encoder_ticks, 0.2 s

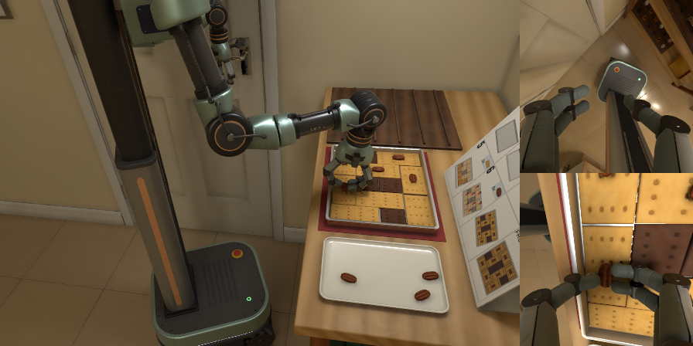R joints 5 14 89 17 -102 21, 413 -314 19, -14 5 -99, 93 -35 -15, 12, tips 0 -16 129, 12 14 130, -12 13 131. L joints -41 4 141 3 -100 113, 200 244 97, 0 0 -100, 34 -94 0, 45, tips 0 32 145, 12 -30 146, -12 -30 146. Torso joints 916. Base. Camera 50 -1064 728, 15 77 -62, 97 -23 -6
2105,2212,3059,2247,891,2285,12,0,-16,129,12,14,130,-12,13,131,1580,2093,3657,2081,910,3336,45,0,32,145,12,-30,146,-12,-30,146,916,0,0,2048

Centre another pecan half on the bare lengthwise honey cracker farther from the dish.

2114,2208,3044,2242,885,2276,12,0,-17,129,12,12,130,-12,11,130,1580,2094,3658,2081,910,3337,46,0,32,145,12,-31,146,-12,-31,146,916,0,0,2048
